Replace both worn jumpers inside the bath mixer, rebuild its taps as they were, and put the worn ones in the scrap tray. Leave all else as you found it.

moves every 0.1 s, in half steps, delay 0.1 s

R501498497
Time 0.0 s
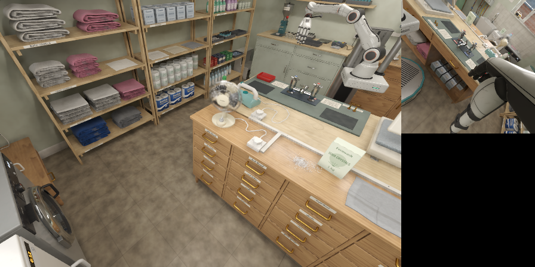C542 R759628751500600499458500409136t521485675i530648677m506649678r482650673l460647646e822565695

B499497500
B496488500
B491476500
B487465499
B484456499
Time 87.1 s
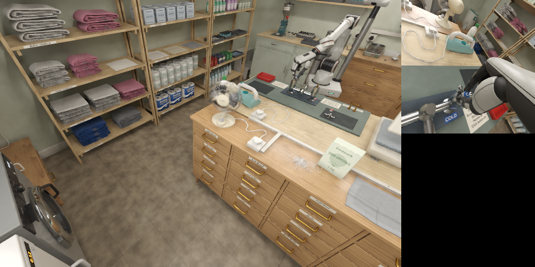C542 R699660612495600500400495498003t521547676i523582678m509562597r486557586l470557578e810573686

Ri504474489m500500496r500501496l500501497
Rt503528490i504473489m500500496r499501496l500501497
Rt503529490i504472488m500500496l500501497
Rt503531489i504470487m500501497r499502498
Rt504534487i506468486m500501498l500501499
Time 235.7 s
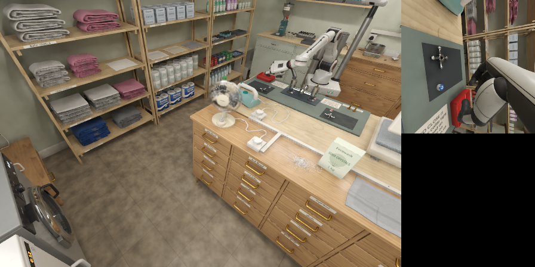C542 R663673638515577562403500524026t524533654i523600657m509562606r486557594l470556585e765592654

R532440487469508508500
R544446480470510510500
R550454475471510509500
R552458473471510508500
R550462473471512508500
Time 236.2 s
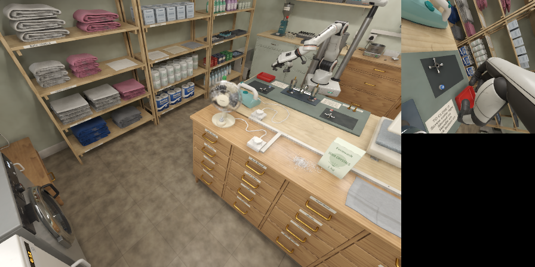C542 R673659631511593536405499532026t524533654i523600657m509562606r486557594l470556585e778581664

R550468473473516509500
R545478478480522508500
R534488482487528505500
R526496485493532503500
R524500486494534502500
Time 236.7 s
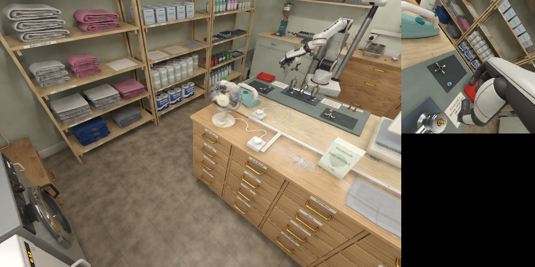C542 R684653624508599515414499550026t524533654i523600657m509562606r486557594l470556585e788577670

R523502488494532502500
R521502489494530502500
R521500489494532502500
R523502488496532502500
R523502487497532503500
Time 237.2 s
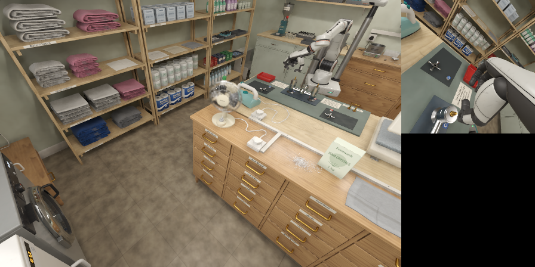C542 R690654620507600507433500574026t524533654i523600657m509562606r486557594l470556585e786579666

R523502487497532503500
R521500489497532503500
R523502488497532503500
R523502487498532505500
R523502487498532505500
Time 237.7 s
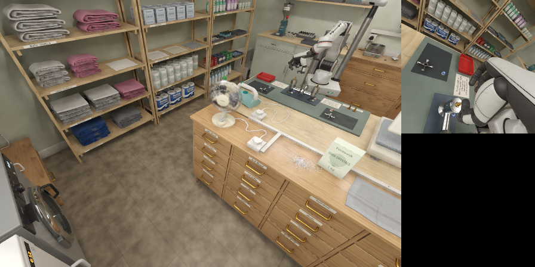C542 R696654615503600502459500591026t524533654i523600657m509562606r486557594l470556585e783581662

R520502490498526505500
R515500494499520503500
R509500496500512500500
hold
hold
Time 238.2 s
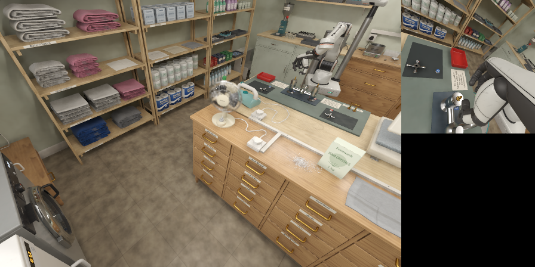C542 R700655613500600501478499598026t524533654i523600657m509562606r486557594l470556585e781582658

hold
hold
hold
Rt500496505i500505507m499500505
Rt500484517i501520519m498502529
Rt502466522i506537521m498531559
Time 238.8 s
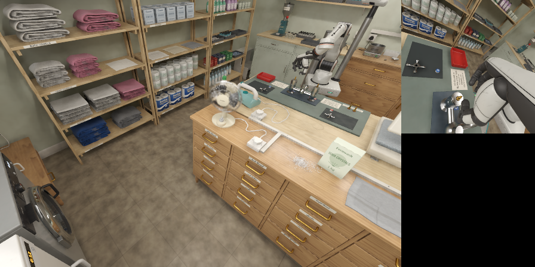C542 R700655613500600501478499597030t524531657i523604661m508561609r486557594l470556585e781583658

Rt501460515i506535512m500576563
Rt499468504i507523502m502574541
Rt497484498i506511498m502554513
Rt497494498i504506498m501524500
Ri502503499
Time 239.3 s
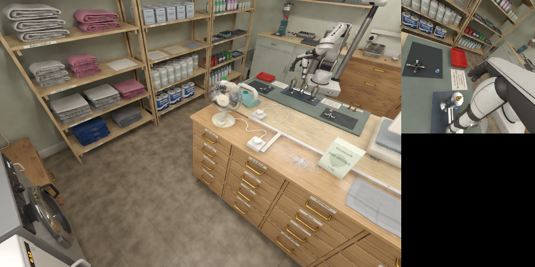C542 R700655613500600501477499597136t523486676i532646678m509642679r486557594l470556585e781582658

Ri501502500
Rt500509501i501492501m500496500
Rt500515501i500485501m500489500
R501498502498500501500t500517501m500487500
Rt499514501i500489500m500488500
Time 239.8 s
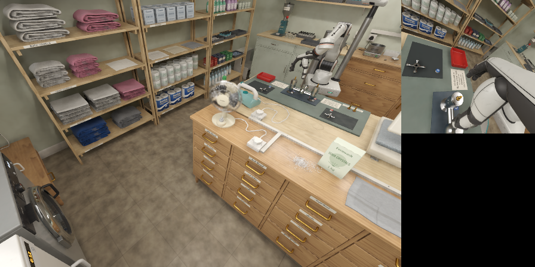C542 R700655613500600500477500597121t522496676i534637678m509641678r486557594l470556585e781582658

Rt499514500i500488500m500488500
R503500501t500514500i500487500m500488500
Rt500512500i500488500m500488500
Rt500510500i500488500m500488500
Rt500503500i500495500m500488500
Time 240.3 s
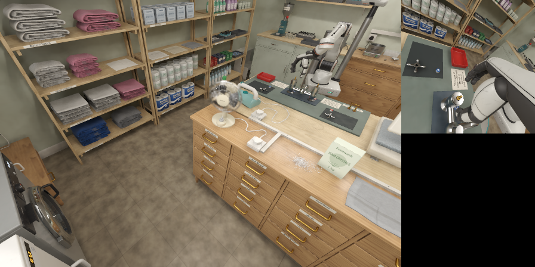C542 R700655613500600500478500597083t521517677i533619678m509622678r486557594l470556585e782582658

Rt500502500i500495500m500495500
R501500502t500502500i500497500m500495500
Rt500501500i500498500m501500500
Rt500506500i500497500m500497500r500500497l500500498
Rt500501500i500499500m500499500r499500500l500499500
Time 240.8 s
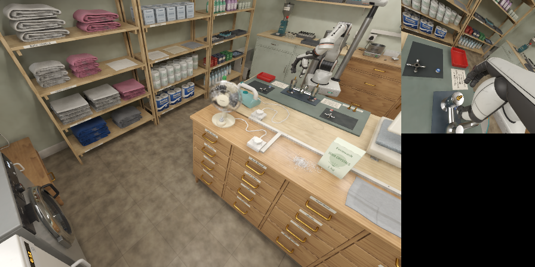C542 R700655613500600500478500597070t521521677i533612678m509613678r486557594l470556584e782582658

Rt500504500i500497500m500497500r500500499l500500499
Rt500498500i500501500m500499500r500500502l500500501
Ri500501500
Rt500498500i500501500
hold
R501500502t500503500i500497500m500497500
R501510502t500505500i500495500m500495500
R501522502t500505500i500495500
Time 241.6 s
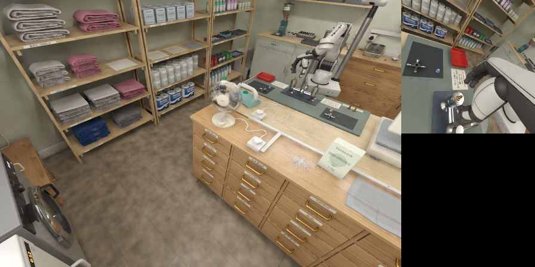C542 R700655613500600500477500597065t521523677i533610678m509609678r486557594l470555584e781582658

R500534500t500504500i500495500m500495500
R500544500t500504500i500495500m500495500
R501548502t500504500i500495500m500495500
R501544502t500504500i500495500m500495500
R501532502t500504500i500495500m500495500
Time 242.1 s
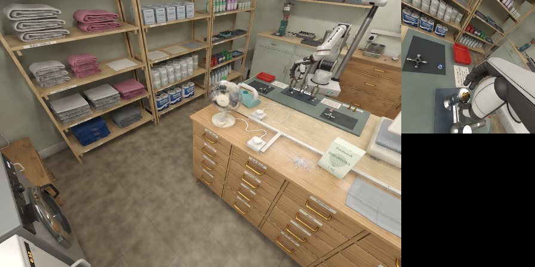C542 R699667612500600500478500597050t521530677i533601678m509601678r486557594l470555584e780583657

R501520502t500504500i500495500m500495500
R501508502t500504500i500495500m500495500
Rt500504500i500495500m500495500
Rt500499500i500499500m500501500
Rt500505499i500499499m500499499r500500499
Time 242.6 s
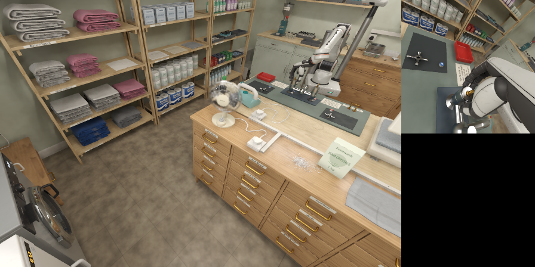C542 R699671612500600500478500597041t522533677i534595678m509595678r486557594l470555584e780584656

Rt500510498i500497499m500497499r500500496l501501497
Rt501512498i499496499m500495499l501501496
Rt501512498i499495499m500494498r500500496
Ri499494499r500500496l501501496
R501496502t500507498i500496499m500496498r500500496
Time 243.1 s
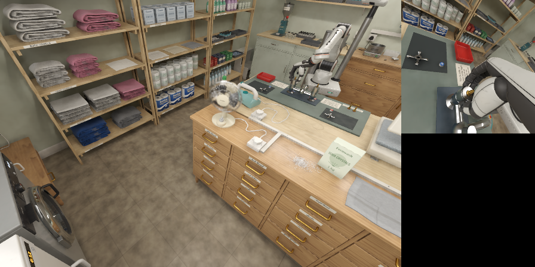C542 R699671612500600500477500597039t522535677i533595678m509596678r486557589l470556581e780584656

R503484501r500501496l501501497
R503468501r500501496l500501497
R501456502t501509499r500501496l500501497
R502450504t501510498i499496499m500495499r499501496l500501497
R502448504t501511498r499501497l500501497
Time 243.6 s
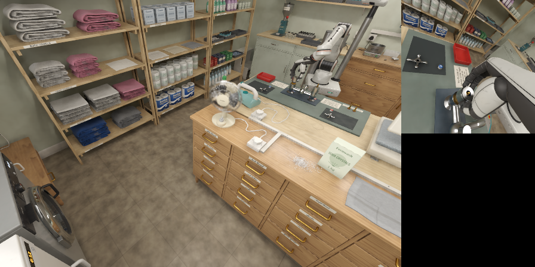C542 R699664612500600500477500597040t521534676i534595678m509596677r486558583l470558575e781583657

R501450502t501512498i499495499m499494499r499501497
R496448502500496500500r500502498l500501498
R491452506500492500500
R471468514500486500500m500494498r500502499
R447490519500482500500
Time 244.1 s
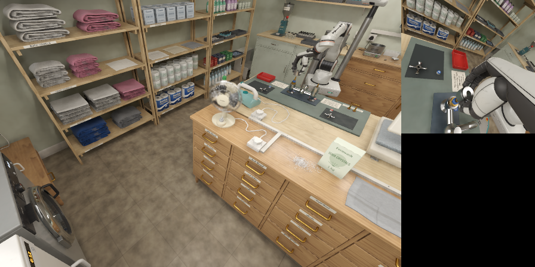C542 R698650613500600500473500596039t521535676i533595678m508596678r486560580l469560572e782582659

R426518526500482500500
R411534530501482502500
R407542531501482502500
R408544533499482503500
R406544534499482503500
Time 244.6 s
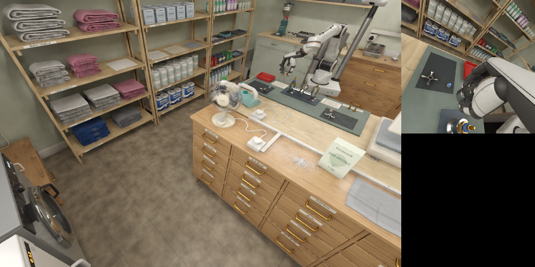C542 R675658621502600501457500590039t521535676i533595678m509596678r486560579l469560572e774585659

R405542532500482504500
R405544532500482504500
R406544534500482504500
R404544535497480503500
R407544531497480503500
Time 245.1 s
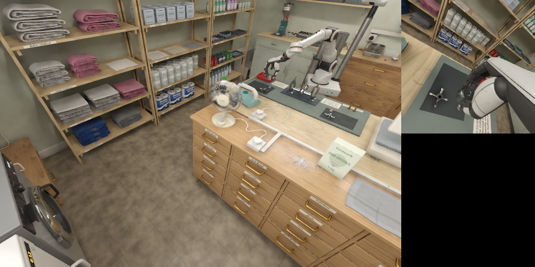C542 R649670630502600501442500581039t521535676i533595678m509596678r486560579l469560572e761592658

R407548531500482504500
R414552528500482504500
R432554523498482505500
R451552518498482505500
R476540510500482504500
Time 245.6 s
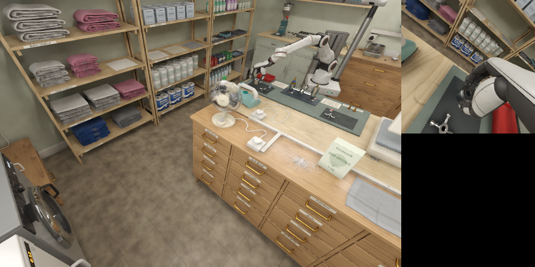C542 R627685637502600500428501569039t521535676i533595678m509596678r486560579l469560572e747603659

R493532503499482503500
R502520499497486503500
R504516500499492503500
hold
R502500499t501509498i499495499m500495498
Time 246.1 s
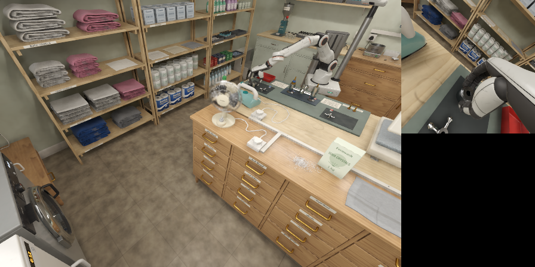C542 R624692638501600500420500560039t521535676i533595678m509596678r486560579l469560572e747603661

Rt501507499i500496499m500496498
hold
Rt501505499i500498499m500497499
Rt500502500i499500500m500499500
Rt500500499i499501500m500501500
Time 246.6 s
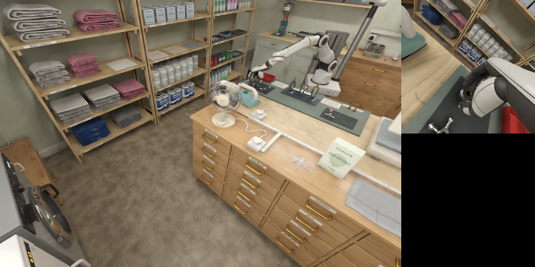C542 R624692638500600500420500560040t522534677i534595678m509596678r486560579l469560572e747603661

R503496501t500499500i500502500m500502500
Rt500499500i500502500m500502500
R503494501t500498500i500503500m500503500
R503490501t500494500i500507500m500507500r500499502l500499502
R503482501t500493500i500509500m500508500r500499505l500498505
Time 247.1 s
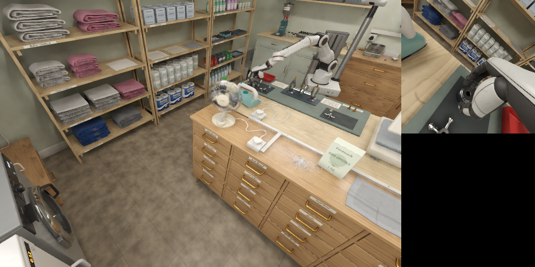C542 R624692638500600500420500560046t522532677i533598678m509599678r486560579l469560572e747603661

R504470500t500495500r500498505l502495506
R508448499498504501500t500498500m500503500r500498509l501499505
R520432496498510501500r500499506l500499503
R547428488500518500500r500500505l500500502
R573438477502522499500r500500503l500500502
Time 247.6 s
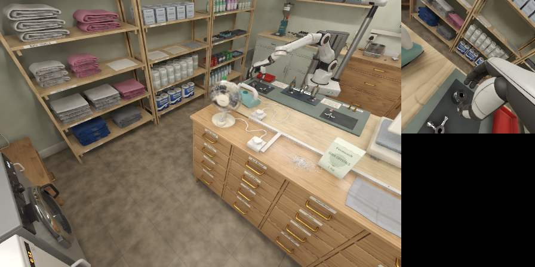C542 R627680637500600499423500564059t521526677i533607678m509607678r486558589l469557579e749600662

R589446470502522499500r500500503l501500502
R598452469502524499500r500500503l501500502
R601456468501524497500r500500502l500500502
R601458468500522496500l500500502
R603458467500522496500l500500502
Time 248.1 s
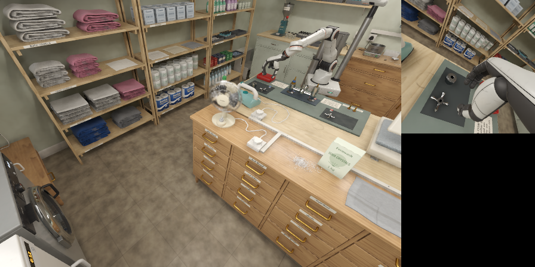C542 R651666629498600500440499580060t521526677i533607678m509607678r486558593l469556582e763590660

R601460468501524497500
R603460467501524497500l501499501
R601464468500522496500
R603474467500524496500
R599486468500524496500
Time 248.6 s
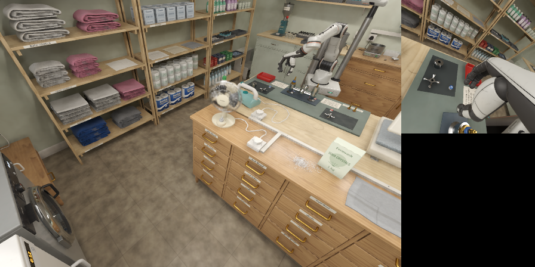C542 R678655619498600500458499591060t521526677i533607678m509607678r486558594l470555584e775584660

R590498472500522496500
R576504476500522496500
R555506482500518496500
R535506490500512496500
R520504496
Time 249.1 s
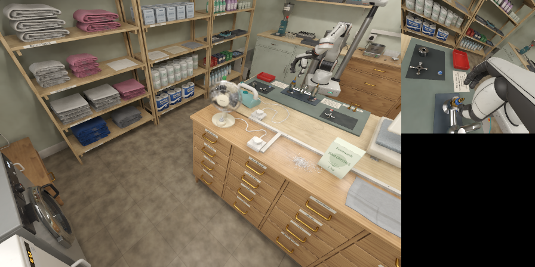C542 R698655612498600500476500597060t521526677i533607678m509607678r486558594l470555584e781582658

hold
hold
hold
hold
R501510502t500503500i500497500m500497500
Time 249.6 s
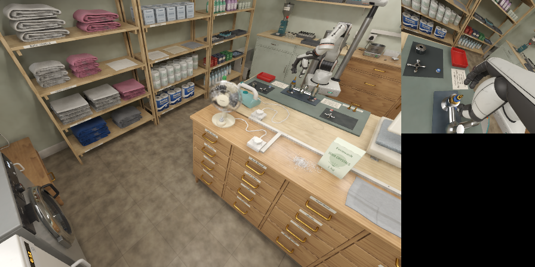C542 R700655612500600500478500598060t521526677i533607678m509607678r486558594l470555584e781583658

R501524502t500505500i500496500m500495500
R501540502i500496500m500495500
R501550502t500504500i500496500m500495500
R501554502t500504500i500496500m500495500
R500550500t500504500i500496500m500495500
